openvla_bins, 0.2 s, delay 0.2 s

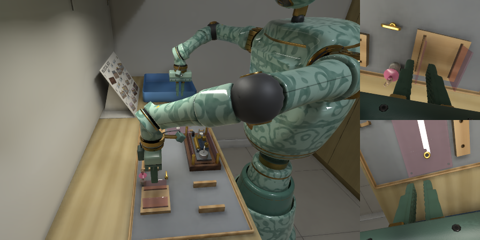R -1 -140 1124, -3 87 49, -99 3 -10, 13. L -81 178 677, -2 87 49, 11 49 -86, 20. Base. Camera 570, 3 -87 -49

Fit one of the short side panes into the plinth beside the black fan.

128 128 128 128 128 128 30 128 135 132 128 126 127 46 128 128 128
